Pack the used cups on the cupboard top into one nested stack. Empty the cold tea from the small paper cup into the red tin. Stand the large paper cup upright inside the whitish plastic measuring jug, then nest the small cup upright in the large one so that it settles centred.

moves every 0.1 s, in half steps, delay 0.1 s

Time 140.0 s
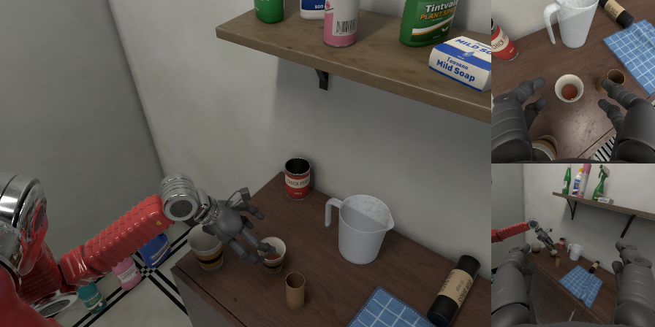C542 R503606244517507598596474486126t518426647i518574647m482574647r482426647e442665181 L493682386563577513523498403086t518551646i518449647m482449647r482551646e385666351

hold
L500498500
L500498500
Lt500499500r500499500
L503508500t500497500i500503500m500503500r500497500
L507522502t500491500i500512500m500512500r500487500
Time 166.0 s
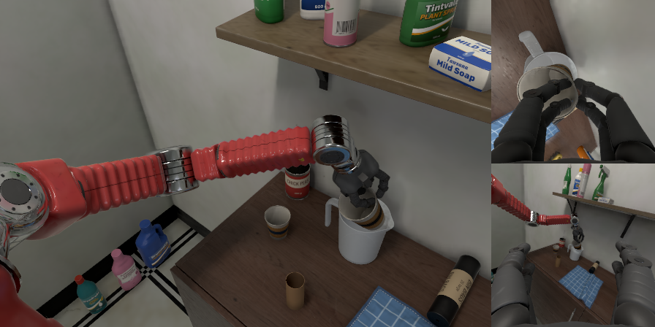C542 R503606244517507598596474486126t518426647i518574647m482574647r482426647e442666181 L559665399547586522577448537002t519508646i518491647m482490646r482509646e451631394

L512538508m500503499r500498500
L511536506
L510534505
L506530503
L501528501
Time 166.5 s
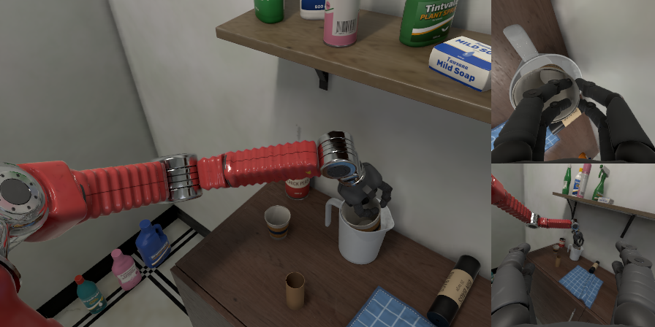C542 R503606244517507598596474486126t518426647i518574647m482574647r482426647e442666181 L562675401547586522577448537002t519509647i518491646m482490646r482510647e453634391

L499526501
L500524500e499514487
L500522500
L500522500
L499522501
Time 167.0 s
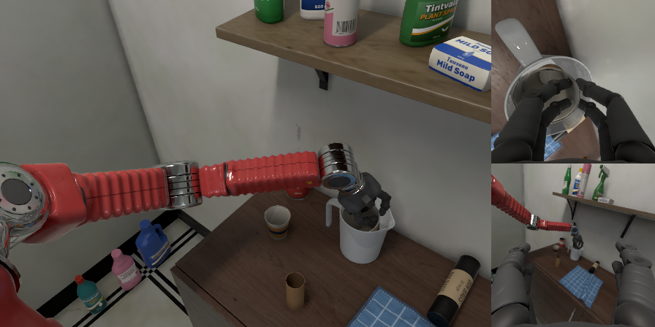C542 R503606244517507598596474486126t518426647i518574647m482574647r482426647e442665181 L563682401547586522577448537002t519509647i518491646m482490646r482511647e453637388

L497520500
hold
L500502500
hold
Li500503499m500502500r500495498
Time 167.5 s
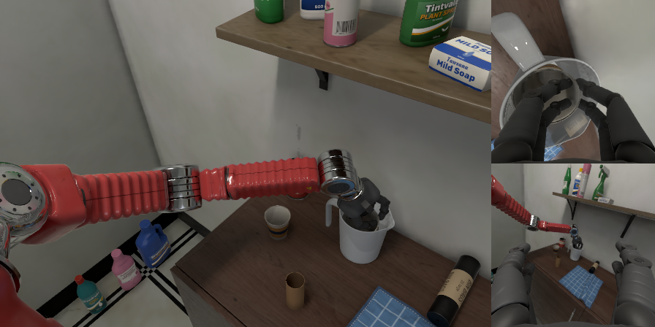C542 R503606244517507598596474486126t518426647i518574647m482574647r482426647e442665181 L563686401547586522577448537003t519510647i518491646m482490646r482511647e453638388

L497498500t500497499i500502499m500501500r500496499
Lt500499500i500501500r500499500
Lt500501500i500499500m500500499r500501500
Lm500499500
Lt500501500i500498500m500498500r500501500
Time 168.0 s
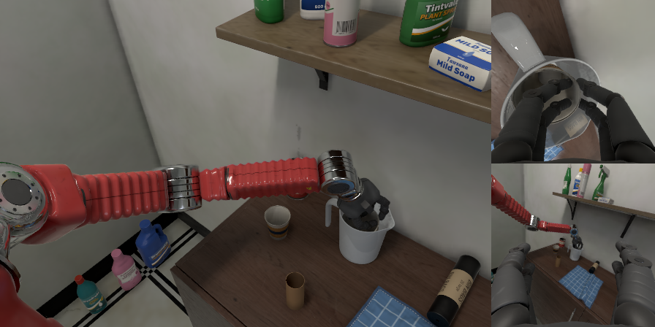C542 R503606244517507598596474486126t518426647i518574647m482574647r482426647e442665181 L563686401547586522577448537004t519511647i518491646m482490646r482512648e453638388

Lt500501500m500498500r500501500
Lt500503500i500496500m500496500r500503500
Lt500504499i500496500m500496500r500504499
Li500496500r500503499
Lr500501499
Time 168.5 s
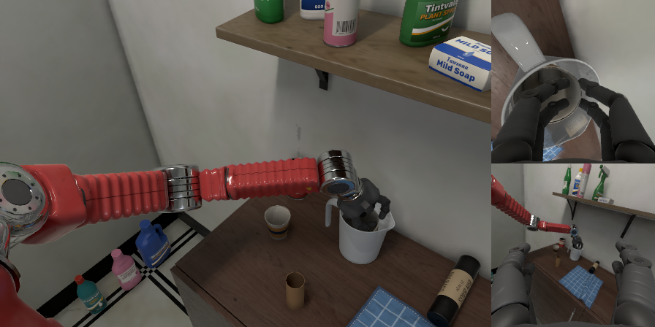C542 R503606244517507598596474486126t518426647i518574647m482574647r482426647e442665181 L563686401547586522577448537012t519515647i518487646m482486646r482515647e453638388

hold
L496492498501498501500
L494486497
L494474497
L496462498
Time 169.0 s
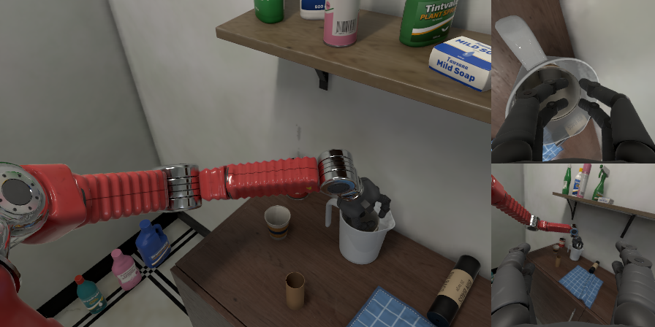C542 R503606244517507598596474486126t518426647i518574647m482574647r482426647e442665181 L562685401546586523577448537015t519516646i518485646m482485646r482515646e453638388

L497452500
L494450497
L485446492
L475440487
L472448487
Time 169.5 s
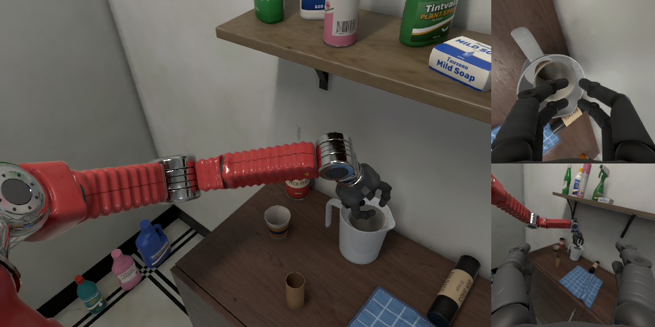C542 R503606244517507598596474486126t518426647i518574647m482574647r482426647e442665181 L560672400546586523577448537015t519516646i518485646m482485646r482515646e452635391

L478462490
L489480494
hold
hold
hold
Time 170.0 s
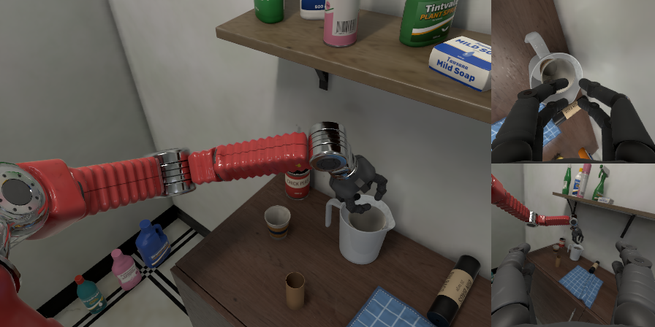C542 R503606244517507598596474486126t518426647i518574647m482574647r482426647e442665181 L556666398546586523577448538015t519516646i518485646m482485646r482515646e449633394

L486498505499498501500t500502500i500497500m500497500r500502500
L473498511498496504500
L454502520495494507500r500502500
L438508527492490510500
L420518534491486511500e445496526
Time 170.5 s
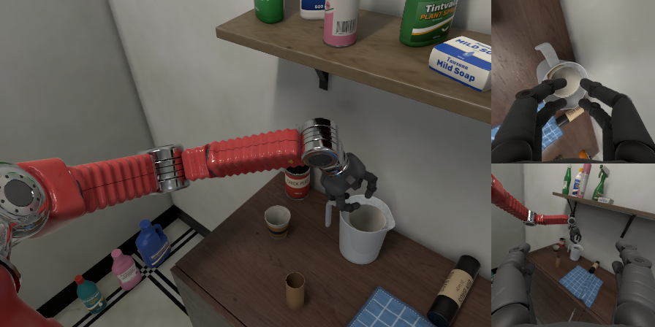C542 R503606244517507598596474486126t518426647i518574647m482574647r482426647e442665181 L549667401542588522577452542019t519518647i518482646m482482646r482517646e446632396

L413524538491486514500e439496525
L412532540491486514500
L412534540491484514500
L413540538489484515500
L419544536489484515500
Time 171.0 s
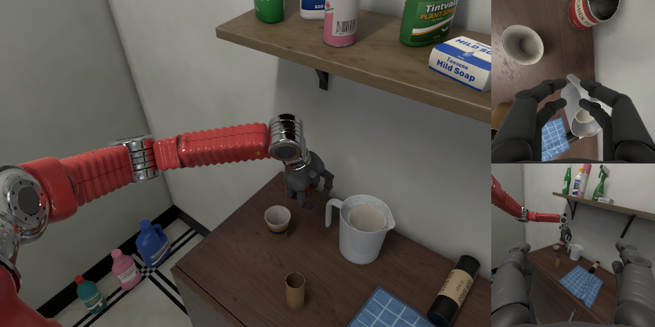C542 R503606244517507598596474486126t518426647i518574647m482574647r482426647e442666181 L526675411529594520576465555020t519518647i518482646m482482646r482518646e429630404

L428548533491486514500
L441544527492488510500
L458532519494492508500
L474522510497494506500
L488510505
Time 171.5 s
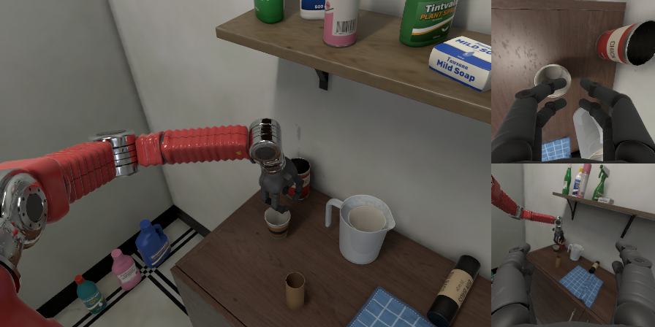C542 R503606244517507598596474486126t518426647i518574647m482574647r482426647e442666181 L511686418518597515572477565020t519518647i518482646m482482646r482518646e418627407

hold
hold
hold
L499508499
L499518499499500501500
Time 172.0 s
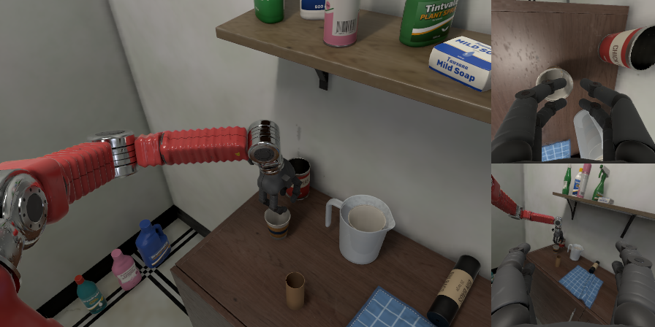C542 R503606244517507598596474486126t518426647i518574647m482574647r482426647e442666181 L510687419517597515571477566020t519518647i518482646m482482646r482518646e418627407

L499524499
L500524500
L497526500
L499524499
L500520500e503516489
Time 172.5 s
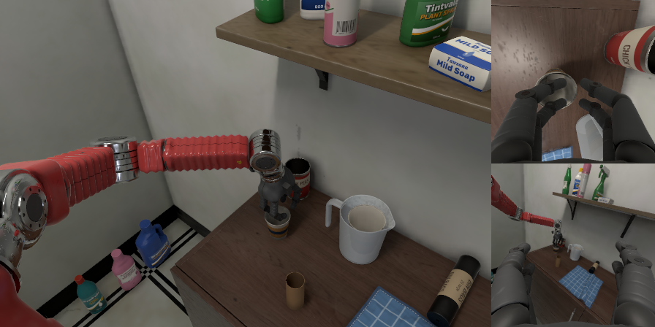C542 R503606244517507598596474486126t518426647i518574647m482574647r482426647e442666181 L509694419516598515572478566020t519518647i518482646m482482646r482518646e418630405

L500518500
hold
hold
hold
L499498501t500497500i500503500m500502500r500497500
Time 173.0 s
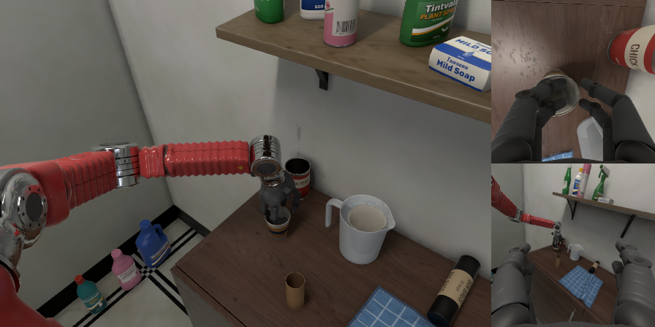C542 R503606244517507598596474486126t518426647i518574647m482574647r482426647e442665181 L510698419516598515572478566020t519518647i518482646m482482646r482518646e418632403

Lt500495500i500504500m500504500r500495500
Li500504500
Lt500495500i500504500m500504500r500495500
Lt500495500i500504500m500504500r500495500
Lt500495500i500504500m500504500r500495500
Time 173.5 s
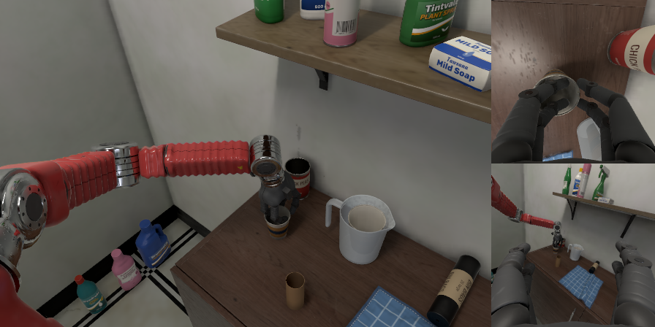C542 R503606244517507598596474486126t518426647i518574647m482574647r482426647e442665181 L510698419516598515572478566009t519512647i518487646m482486646r482512646e418632403

Lt499500500i500499500m500504500r500495500
L499498499t500498499i500503499m500502499r500497499
hold
hold
hold
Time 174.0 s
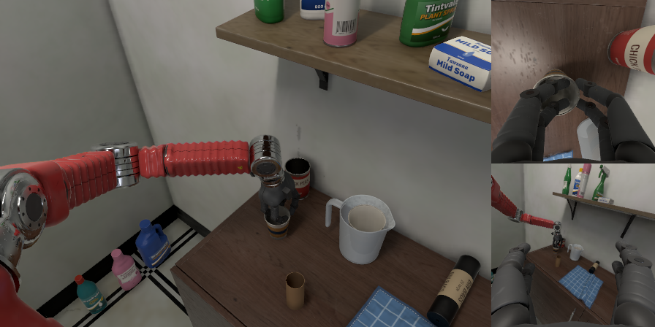C542 R503606244517507598596474486126t518426647i518574647m482574647r482426647e442665181 L509698419516598515572478566007t519510647i518487647m482487646r482510647e418632403

L500482500
L501462499
L509432498501502499500
L516412494503504497500m500503499
L527398489506510495500r500499499
